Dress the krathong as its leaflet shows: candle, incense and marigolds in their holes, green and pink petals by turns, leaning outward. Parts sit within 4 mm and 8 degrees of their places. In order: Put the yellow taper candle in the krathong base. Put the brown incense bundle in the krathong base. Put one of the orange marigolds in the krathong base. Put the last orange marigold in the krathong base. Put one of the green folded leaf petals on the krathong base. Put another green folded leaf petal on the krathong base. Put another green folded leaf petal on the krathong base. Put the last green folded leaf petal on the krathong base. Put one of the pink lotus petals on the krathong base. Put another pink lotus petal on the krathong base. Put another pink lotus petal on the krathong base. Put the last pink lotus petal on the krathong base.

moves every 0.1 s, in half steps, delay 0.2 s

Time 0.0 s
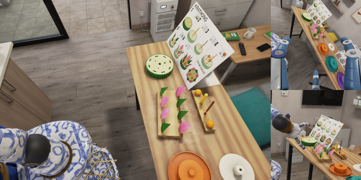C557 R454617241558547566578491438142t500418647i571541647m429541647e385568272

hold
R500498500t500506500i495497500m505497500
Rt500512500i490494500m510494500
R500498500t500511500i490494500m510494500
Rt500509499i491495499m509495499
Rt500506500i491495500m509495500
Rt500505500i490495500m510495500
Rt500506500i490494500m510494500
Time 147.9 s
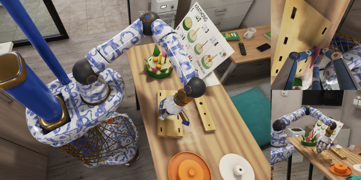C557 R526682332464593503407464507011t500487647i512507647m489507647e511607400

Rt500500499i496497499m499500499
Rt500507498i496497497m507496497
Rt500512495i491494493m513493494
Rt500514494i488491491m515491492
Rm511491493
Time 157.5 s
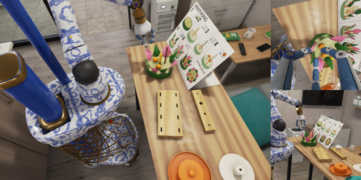C557 R511658431523597503583482447031t500476647i520512646m480512646e420574416

R548422501502500496500
R543438503488502501500
R532464502485504504500
R517484502489502504500
R507494499495502502500
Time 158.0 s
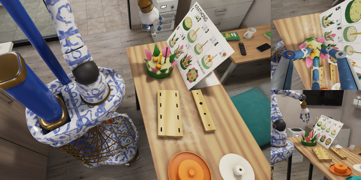C557 R522638431529594515583483447031t500476647i520512646m480512646e424567408

hold
hold
hold
hold
hold
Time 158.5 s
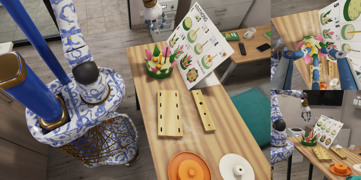C557 R524636431528596509582481446031t500476647i520512646m480512646e427568411

hold
hold
hold
hold
hold
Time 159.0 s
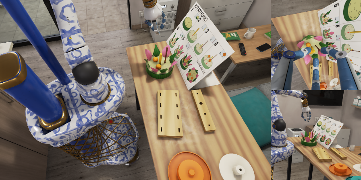C557 R524636431528596509582481446031t500476647i520512646m480512646e427568411

hold
hold
hold
hold
hold
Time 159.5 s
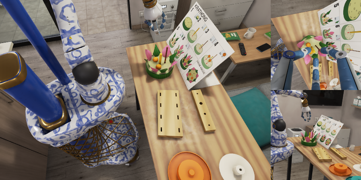C557 R524636431528596509582481446031t500476647i520512646m480512646e427568411

done
